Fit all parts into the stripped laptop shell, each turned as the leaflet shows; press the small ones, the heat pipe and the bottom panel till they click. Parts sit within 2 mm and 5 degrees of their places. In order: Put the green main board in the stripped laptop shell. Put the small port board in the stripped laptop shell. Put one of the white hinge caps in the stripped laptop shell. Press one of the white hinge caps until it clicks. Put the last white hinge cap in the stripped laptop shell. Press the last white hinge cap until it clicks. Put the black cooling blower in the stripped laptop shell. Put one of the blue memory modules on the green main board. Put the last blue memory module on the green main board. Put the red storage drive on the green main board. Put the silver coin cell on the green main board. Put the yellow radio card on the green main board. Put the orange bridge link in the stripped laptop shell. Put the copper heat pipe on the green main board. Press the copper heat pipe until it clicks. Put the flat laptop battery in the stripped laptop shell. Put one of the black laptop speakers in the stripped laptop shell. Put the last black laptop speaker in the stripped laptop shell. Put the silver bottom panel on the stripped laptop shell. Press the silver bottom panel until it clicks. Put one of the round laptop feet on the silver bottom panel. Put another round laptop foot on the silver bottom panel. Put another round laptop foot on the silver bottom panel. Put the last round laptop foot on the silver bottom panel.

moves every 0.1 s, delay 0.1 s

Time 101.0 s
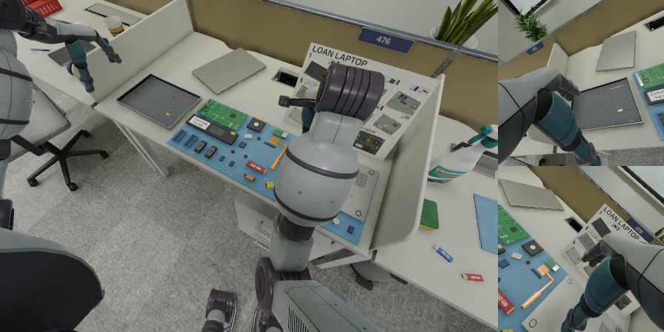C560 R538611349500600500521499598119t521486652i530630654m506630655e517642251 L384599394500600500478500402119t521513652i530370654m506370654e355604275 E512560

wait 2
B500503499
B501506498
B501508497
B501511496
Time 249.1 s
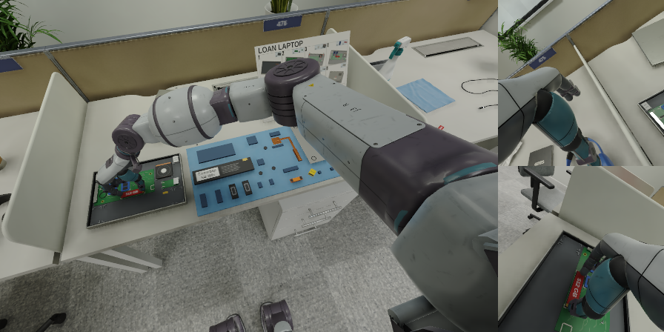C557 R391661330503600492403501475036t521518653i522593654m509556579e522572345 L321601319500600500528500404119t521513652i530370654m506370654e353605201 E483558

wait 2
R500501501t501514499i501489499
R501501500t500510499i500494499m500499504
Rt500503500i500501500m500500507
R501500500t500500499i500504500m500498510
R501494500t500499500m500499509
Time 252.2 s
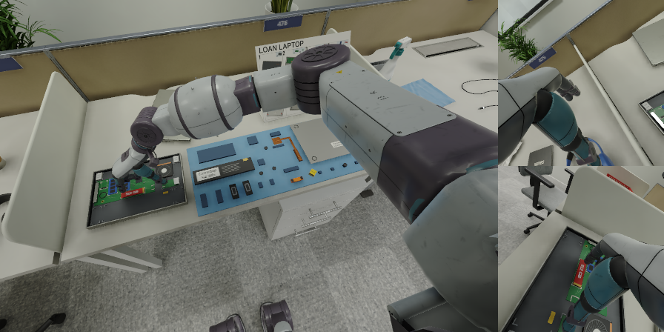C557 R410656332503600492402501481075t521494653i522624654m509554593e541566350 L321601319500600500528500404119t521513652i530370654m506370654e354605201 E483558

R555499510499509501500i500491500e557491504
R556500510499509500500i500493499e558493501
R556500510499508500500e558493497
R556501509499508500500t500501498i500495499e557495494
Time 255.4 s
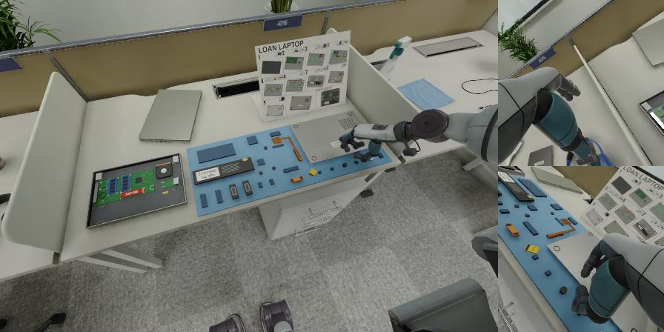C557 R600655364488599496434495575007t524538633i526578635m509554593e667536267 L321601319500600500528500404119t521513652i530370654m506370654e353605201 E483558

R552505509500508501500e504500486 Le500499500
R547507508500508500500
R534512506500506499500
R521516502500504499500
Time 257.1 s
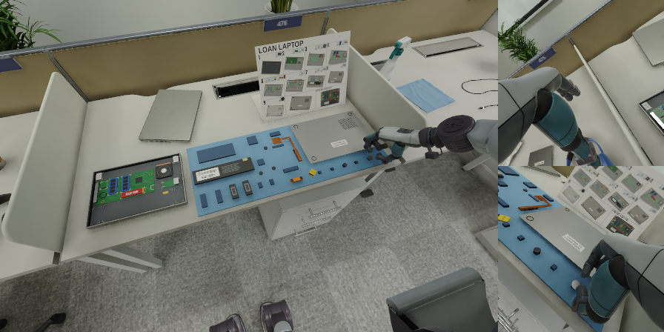C557 R619662367487599498444495582007t524538633i526578635m509554593e667538265 L321601319500600500528500404119t521513652i530370654m506370654e353605201 E483558

R499505499
R499505499
R500505500
R500505500
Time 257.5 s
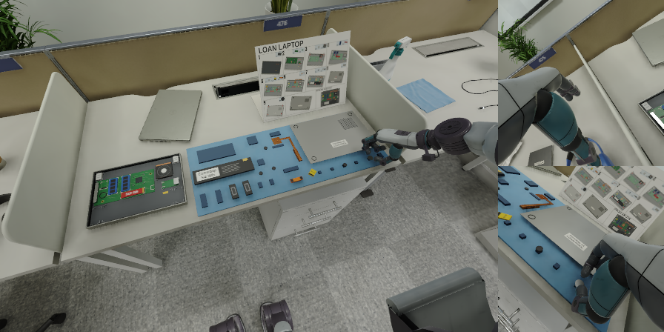C557 R618664366487599498444495582007t524538633i526578635m509554593e667538266 L321601319500600500528500404119t521513652i530370654m506370654e353605201 E483558

R500505500
R500504500
hold
hold
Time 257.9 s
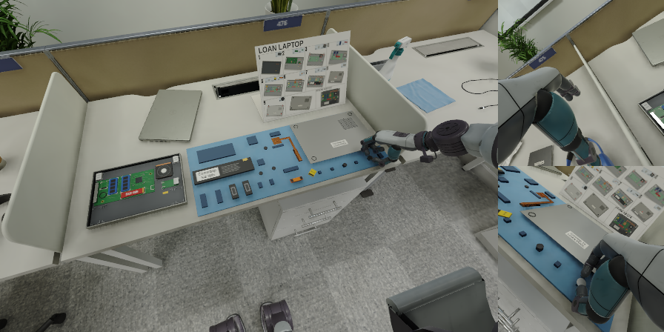C557 R618666366487599498444495582007t524538633i526578635m509554593e667538267 L321601319500600500528500404119t521513652i530370654m506370654e353605201 E483558

hold
Rt500504500i501497500
Rt500506500i501495500
hold
Rt500500499i500499499
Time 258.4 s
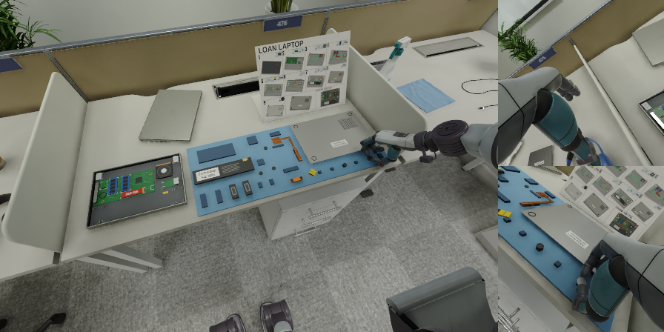C557 R619666366487599498444495582003t524541634i527576636m509554593e667538267 L321601319500600500528500404119t521513652i530370654m506370654e353605201 E483558

Rt500502498i500498498m500500497
Rm500499496
R500501500t500503499i500497499m500500496
Rm500500496
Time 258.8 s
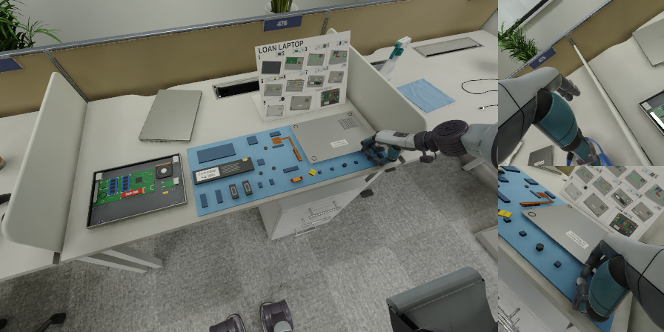C557 R619666366487599498444495582003t524541633i527575635m509554590e667538267 L321601319500600500528500404119t521513652i530370654m506370654e353605201 E483558

Rt500504499m500500496
Rm500500496
Rm500500496
hold
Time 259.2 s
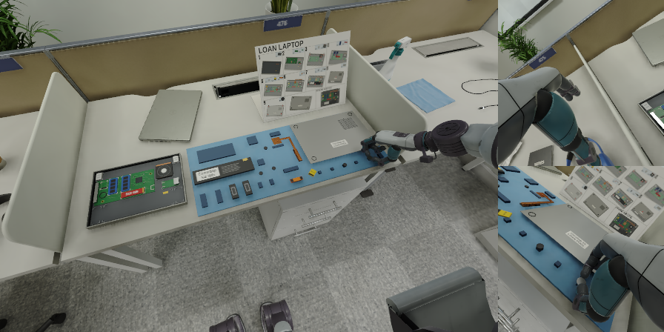C557 R619666366487599498444495582003t524542633i527575635m509554585e667538267 L321601319500600500528500404119t521513652i530370654m506370654e353605201 E483558

Rm500500496
hold
hold
R498493501m500501498
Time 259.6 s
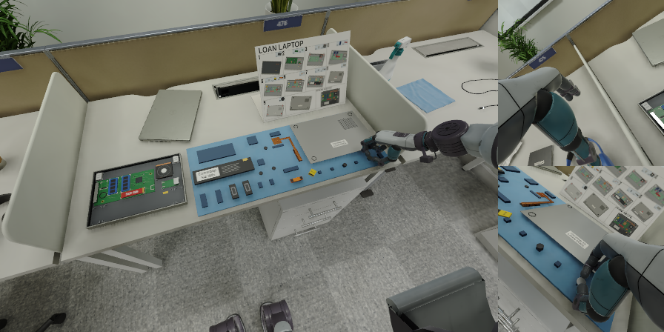C557 R619666366487599498444495582003t524542633i527575635m509554580e667538267 L321601319500600500528500404119t521513652i530370654m506370654e353605201 E483558

R493485502
R478483505501501500500
R463486507500502500500
R455491507500502500500
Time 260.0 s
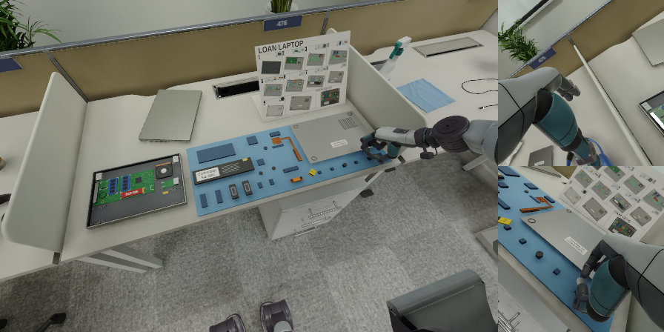C557 R612661368487599498444494583003t524542633i526575635m509555579e667537267 L321601319500600500528500404119t521513652i530370654m506370654e353605201 E483558

R455495507
R457498505500501500500
R459499502500502500500
R459499499
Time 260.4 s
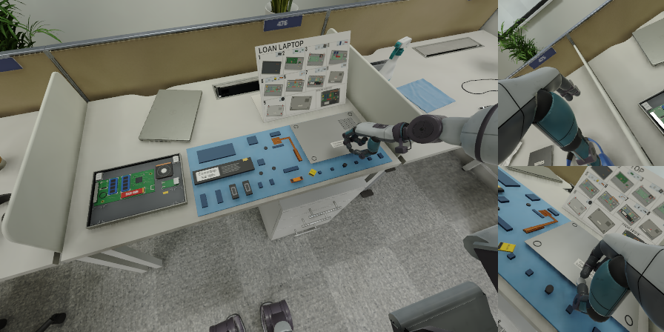C557 R594659370487599498446494584003t524542633i526575635m509555579e665539274 L321601319500600500528500404119t521513652i530370654m506370654e353605201 E483558

R458498497501502500500
R457499496500502500500
R455500493500502500500i501496498m500501500
R451500490500502500500
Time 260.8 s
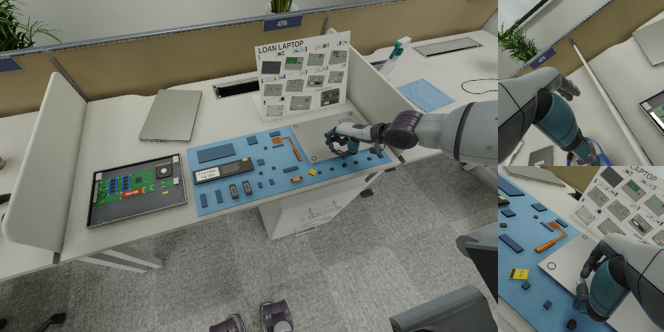C557 R576658369487599499448495585003t524542633i526575635m509555579e662542281 L321601319500600500528500404119t521513652i530370654m506370654e353605201 E483558

R448499488501502500500e490508522
R447500486501502500500
R447499486500503500500
R447500485
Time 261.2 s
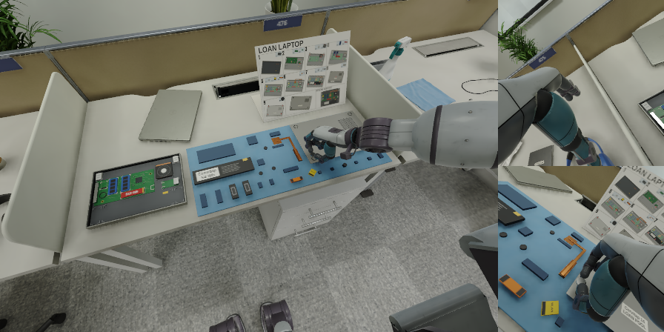C557 R554658363487599500451494587003t524542633i527575635m509556579e657547291 L321601319500600500528500404119t521513652i530370654m506370654e353605201 E483558

R447500485500502500500
R447500485501502500500
R447500485501502501500e474521531
R447500485500502501500
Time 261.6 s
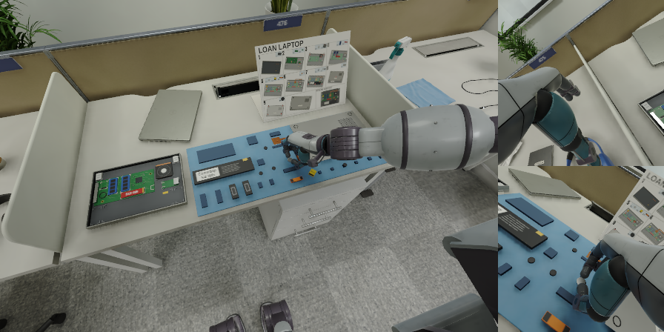C557 R531658357487599500454494589003t524542633i527575635m509556579e648555303 L321601319500600500528500404119t521513652i530370654m506370654e353605201 E483558

R447500485500502500500
R446500485500502500500
R446500485500502500500e461525533
R447499486500502500500e457523533
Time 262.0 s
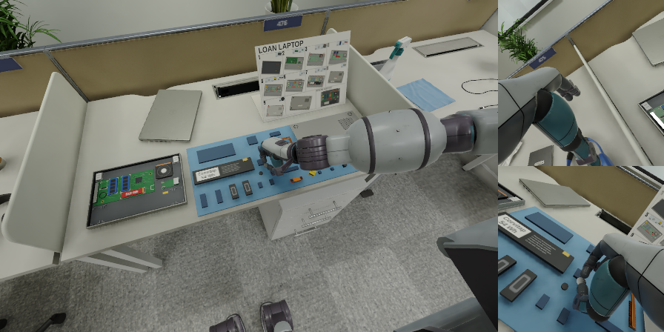C557 R508658351486599500457494590003t524542633i527575635m509556579e633566316 L321601319500600500528500404119t521513652i530370654m506370654e353605201 E483558

R447499486500502500500e455524530
R446500487500502500500e452525527
R446500489500502500500e448525525
R446500490501502499500e446524524
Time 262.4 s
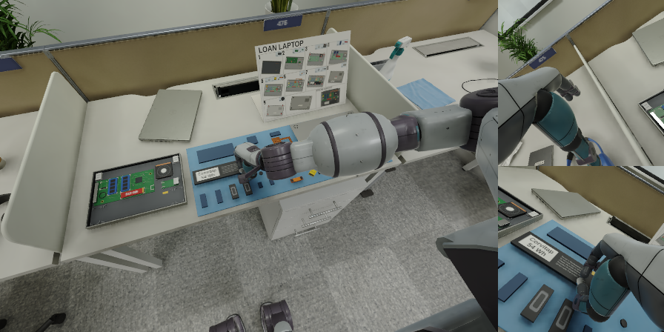C557 R486658345486599500459494591003t524542633i527575635m509556579e614576328 L321601319500600500528500404119t521513652i530370654m506370654e353605201 E483558

R446500490501502499500e445523521
R445500491500502500500e444521518
R445500491500502500500e443519515
R446500491500502500500e442518512
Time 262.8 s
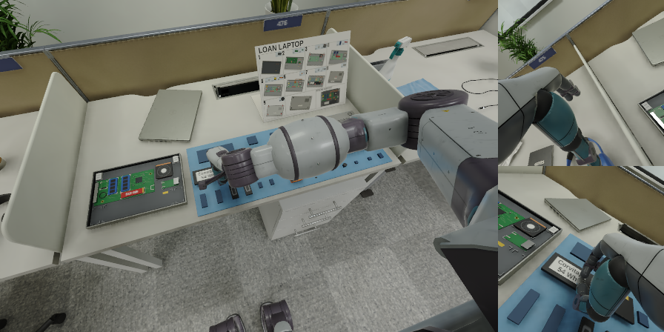C557 R463658342487599500462495593003t524542633i527575635m509556579e590585336 L321601319500600500528500404119t521513652i530370654m506370654e353605201 E483558

R446499491501502500500e442516509
R445500491501502500500e442514506
R445500491500502501500e442513503
R445500491500502501500e443512500
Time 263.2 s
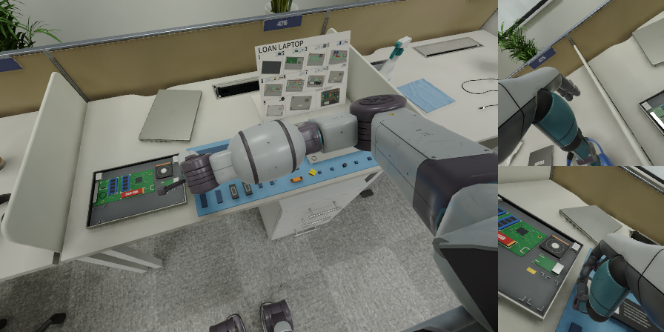C557 R439658338487599501465495594003t524542633i527575635m509556579e565591339 L321601319500600500528500404119t521513652i530370654m506370654e353605201 E483558

R446500491501502500500e443511498
R446499491501502500500e442508495
R446499491500502500500e444507493
R445499491500502501500e444505490
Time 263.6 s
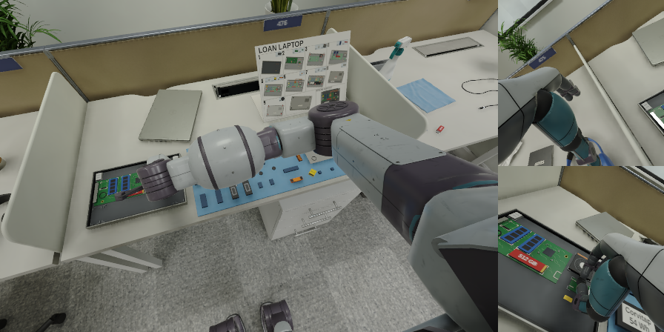C557 R416658334487599501468495595003t524542633i527575635m509556579e541595337 L321601319500600500528500404119t521513652i530370654m506370654e353605201 E483558

R445500491501502501500e445505488
R446500491501502500500e445503485
R447501491501502500500e446502483
R446502491501502501500e447500480
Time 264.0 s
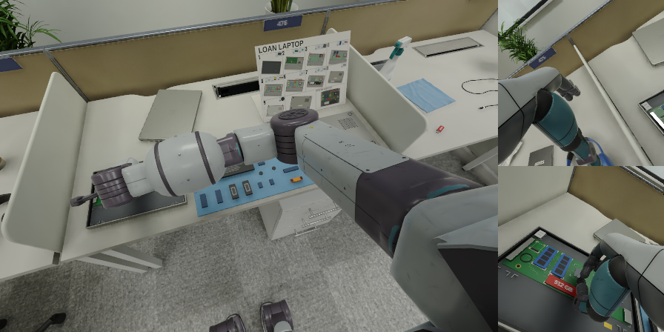C557 R393658331488599501471495596003t524542633i527575635m509556579e517596331 L321601319500600500528500404119t521513652i530370654m506370654e353605201 E483558

R449504492500502501500e450500478
R454506493500502501500e456500478
R464509494e465501480
R476512496501501501500e477504484
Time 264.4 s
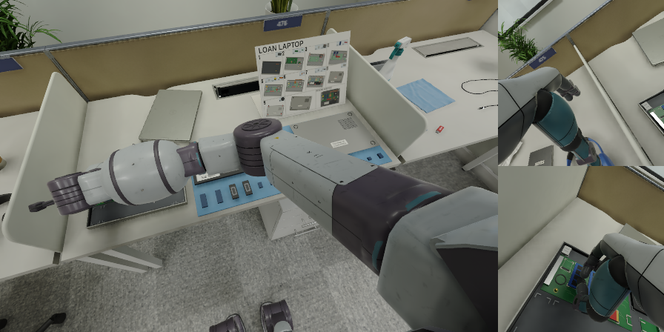C557 R372660327488599501474495596003t524542633i527575635m509556579e498596323 L321602319500600500528500404119t521513652i530370654m506370654e353605201 E483558

R488511499e488504490
R496507500
R500502501
hold
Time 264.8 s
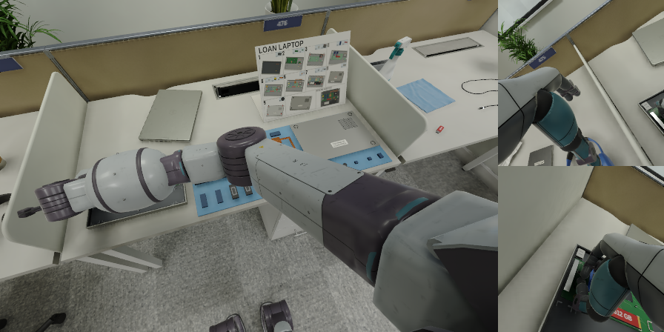C557 R367663327487599502475494597003t524542633i527575635m509556579e495597320 L321601319500600500528500404119t521513652i530370654m506370654e353605201 E483558

hold
R500501500
R501502499e502506497
R501504499e503511494
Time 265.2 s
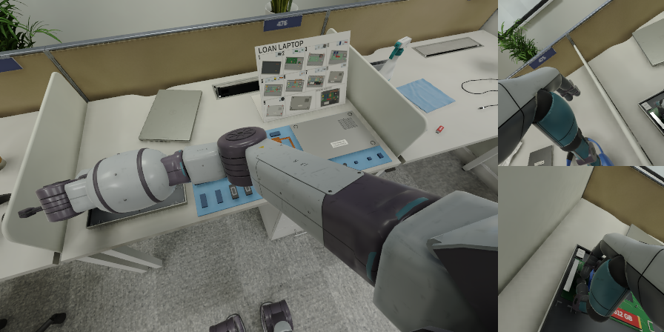C557 R367664327487599502475494597003t524542633i527575635m509556579e495598319 L321601319500600500528500404119t521513652i530370654m506370654e353605201 E483558

R501505499e503512493
R500504500e502510494
R500503500
hold
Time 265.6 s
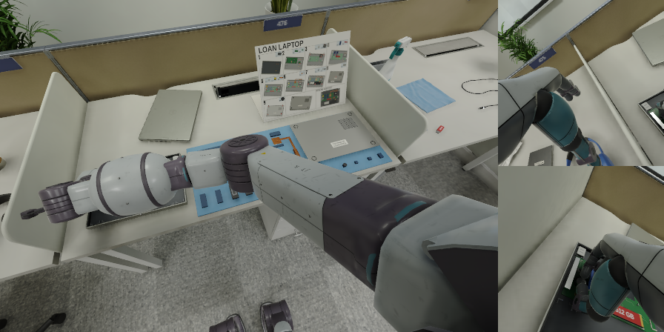C557 R368665326487599502475494597003t524542633i527575635m509556579e496602317 L321601319500600500528500404119t521513652i530370654m506370654e353605201 E483558

R500500500t502503499
hold
hold
hold
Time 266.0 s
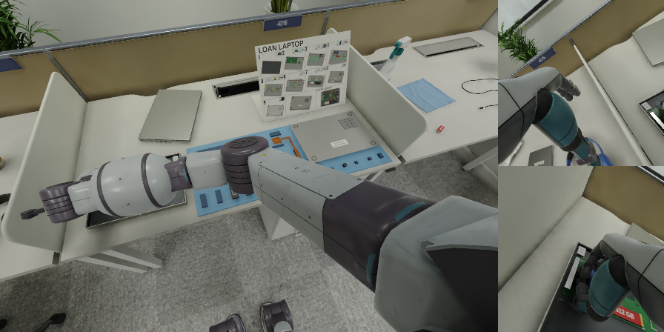C557 R368665326487599502475494597003t525542633i527575635m509556579e496602317 L321601319500600500528500404119t521513652i530370654m506370654e353605201 E483558

hold
hold
hold
R499499501
hold
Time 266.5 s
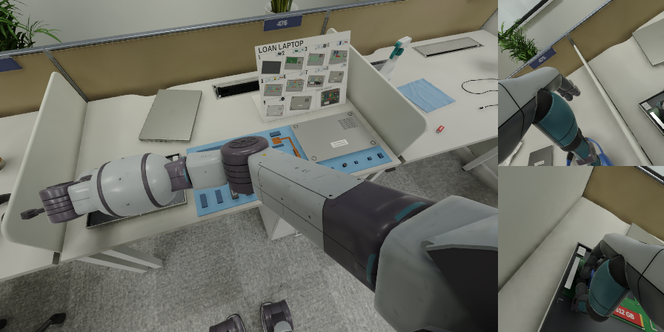C557 R368665326487599502474494597003t525542633i527575635m509556579e496601317 L321601319500600500528500404119t521513652i530370654m506370654e353605201 E483558

R498500500501500499500
R499501500
hold
hold
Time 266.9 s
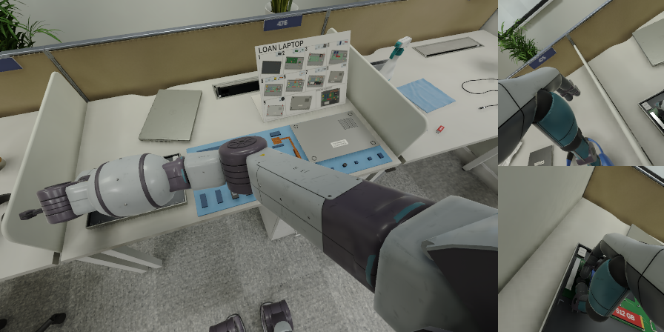C557 R367665326488599503474494596003t525542633i527575635m509556579e495601317 L321601319500600500528500404119t521513652i530370654m506370654e353605201 E483558

R500501500
R500502500
R500503500
R500500500
hold
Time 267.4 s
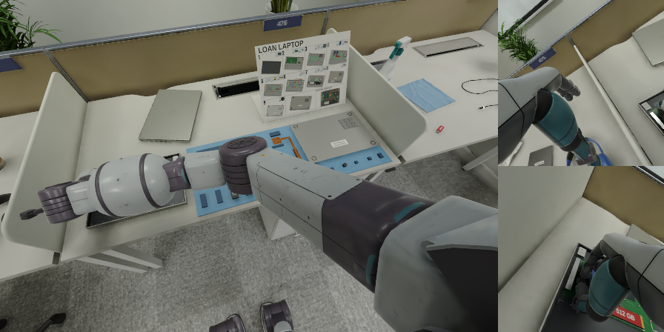C557 R367665326488599503474494596003t525542633i527575635m509556579e495601317 L321601319500600500528500404119t521513652i530370654m506370654e353605201 E483558

hold
hold
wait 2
Rt499502500i500497499
Rt500501500i500499500
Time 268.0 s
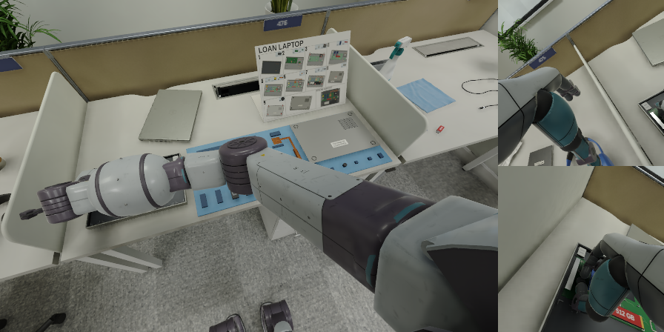C557 R367665326488599503474494596003t525542633i527575635m509556579e495601317 L321601319500600500528500404119t521513652i530370654m506370654e353605201 E483558

R500499500t500499500i500501500
hold
R500500500t500498500i500502500
Rt500496500i500504500m500499505
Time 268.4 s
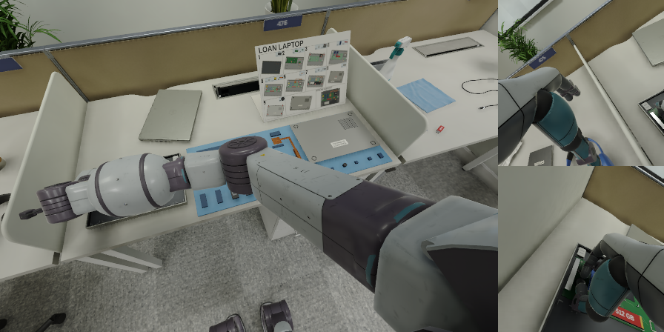C557 R367665326488599503474494596005t525541633i527577635m509556579e495601317 L321601319500600500528500404119t521513652i530370654m506370654e353605201 E483558

Rt499496500m500498509
Rt499496500m500499509
hold
Rt500497501
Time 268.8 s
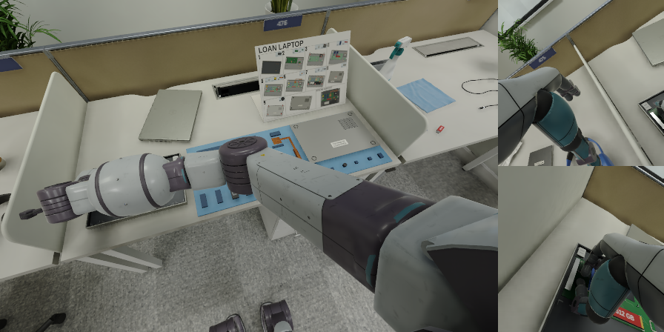C557 R367665326488599503474494596009t524537633i527580635m509555588e495601317 L321601319500600500528500404119t521513652i530370654m506370654e353605201 E483558

R500499500t500498501
R500497500
R500496500
R500497500t500501500m500500502
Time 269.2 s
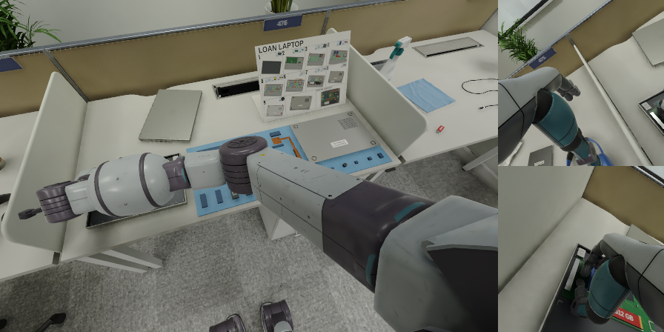C557 R367664326488599503474494596011t524536633i527580635m509555589e496601317 L321601319500600500528500404119t521513652i530370654m506370654e353605201 E483558

Rm500500503
hold
Ri499500500m500500502
Rt500502500i500497500
Rt499504500i500495500
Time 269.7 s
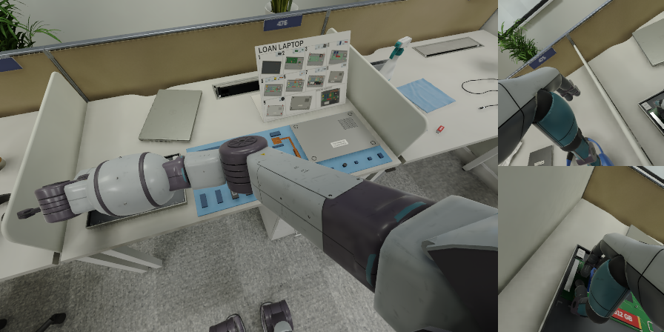C557 R367663326488599503474494596010t525537633i526580635m509555592e496601317 L321601319500600500528500404119t521513652i530370654m506370654e353605201 E483558

Ri501495500
Rt500503500i501495500
Rt500503500i500495500
Rt500503500i500495500
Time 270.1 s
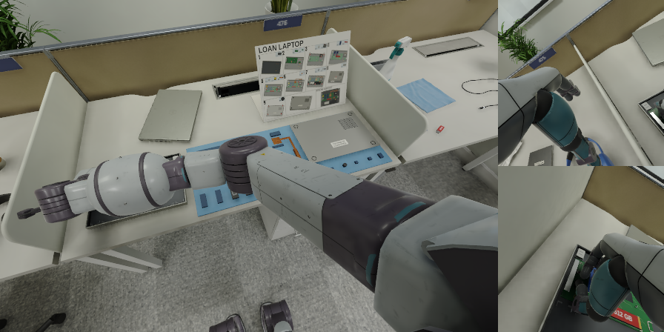C557 R367663326488599503474494596003t524541633i527573635m509555592e496601317 L321601319500600500528500404119t521513652i530370654m506370654e353605201 E483558

Rt500504500i500495500
Rt500504500i500495500
Rt500504500i500496500
Rt500504500i500497500
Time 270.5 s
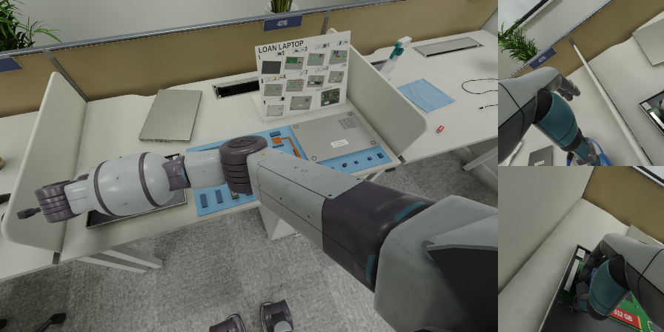C557 R367664326488599503474494596000t524545634i527567636m509555592e496601317 L321601319500600500528500404119t521513652i530370654m506370654e353605201 E483558

Rt500504500
Rt500505500
R500500501t501502499i501497499
Rt501502498i501497498m500500497
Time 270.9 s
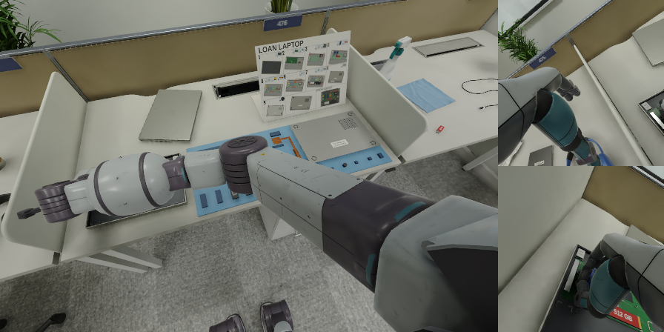C557 R367664326488599503474494596000t524549634i528566636m509555592e496601317 L321601319500600500528500404119t521513652i530370654m506370654e353605201 E483558

R501500501m500499496
Rm500500496
R501501501t500502499i500498499m500500497
R500503500m500500497
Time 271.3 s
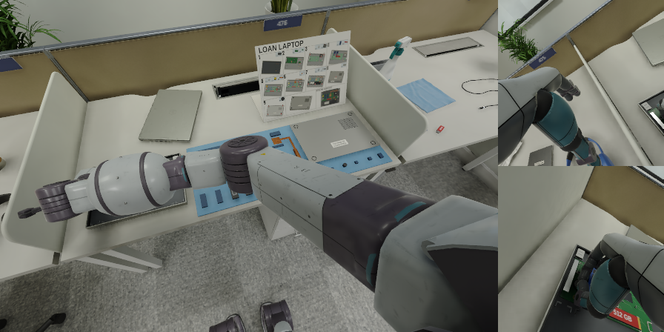C557 R368663327488599503474494596000t524549633i528565635m509554588e496601317 L321601319500600500528500404119t521513652i530370654m506370654e353605201 E483558

R500505500
R500505500
R500504500t500501499i500499499
R500504500t501503498i501497498
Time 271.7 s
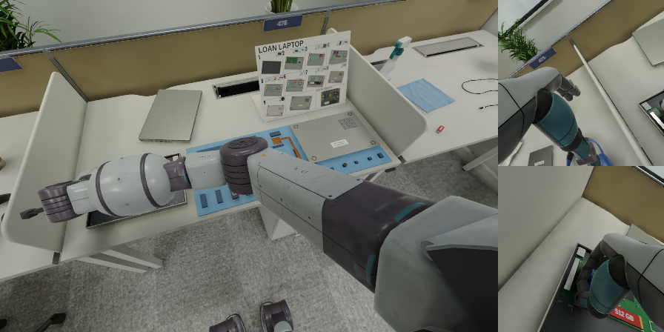C557 R368665327488599503474494596000t524549633i528565635m509554586e496602317 L321601319500600500528500404119t521513652i530370654m506370654e353605201 E483558

R500505500t501507497i501494497m500500499
R500506501t501508497i501492496m500500497
R500507501m500500496
R500508501m500500496
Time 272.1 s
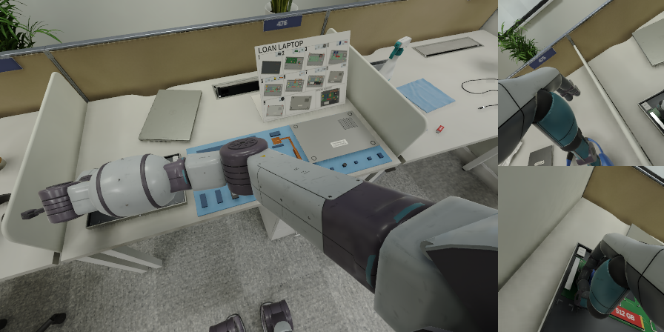C557 R367665327487599503474494596000t524549632i528565634m509554584e496602317 L321601319500600500528500404119t521513652i530370654m506370654e353605201 E483558

R500509501m500501497
R500510501m500501498
R500510501m500501498
R500511501
R500513501
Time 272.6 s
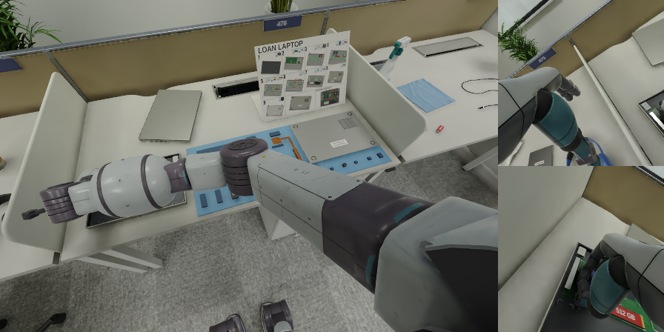C557 R367666327487599503474493596000t524549632i528565634m509556579e495602316 L321601319500600500528500404119t521513652i530370654m506370654e353605201 E483558

R499501501500500500500
hold
R499502501500500499500
hold
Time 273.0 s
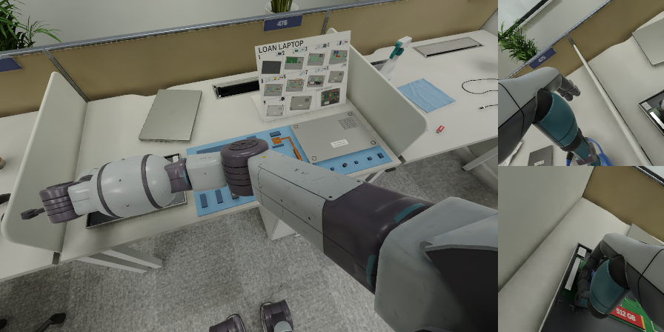C557 R367665327487599503474494596000t524550632i528565635m509556579e496602316 L321601319500600500528500404119t521513652i530370654m506370654e353605201 E483558

hold
L500501500
hold
R501501501
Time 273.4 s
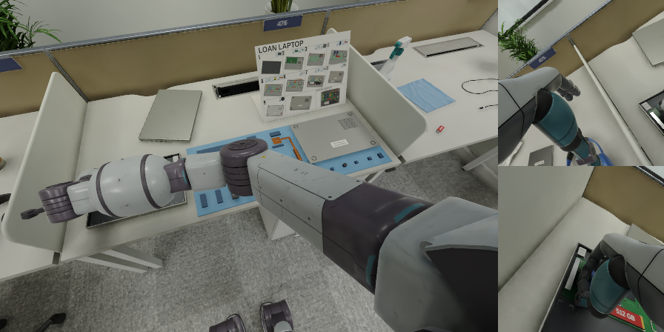C557 R367665327488599503474494596000t524550632i528565635m509556579e496602316 L321601319500600500528500404119t521513652i530370654m506370654e353605201 E483558

R501499501
R500495501
R500492500
R500494500
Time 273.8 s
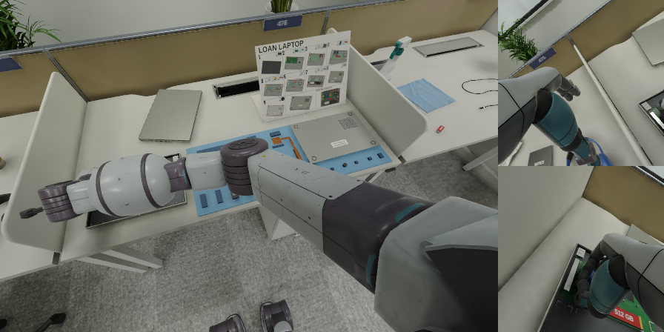C557 R368664327488599503474494596000t524550633i528565635m509556579e496602316 L321601319500600500528500404119t521513652i530370654m506370654e353605201 E483558

R500498500
hold
hold
R500495500
R501490500t501506497i501494497m500501498
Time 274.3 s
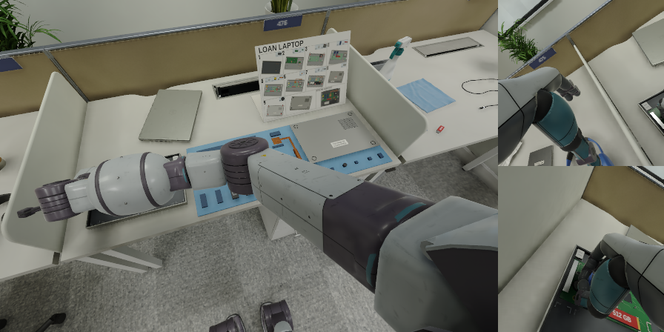C557 R368662327488599503474494596000t524550633i528565635m509556579e496602317 L321601319500600500528500404119t521513652i530370654m506370654e353605201 E483558

R505486501t501501499i501498499m500501497e504494508
R511486501t501500500i501499500m500500501e509494510
R517487502m500499505
R519491502i500499499m500498506
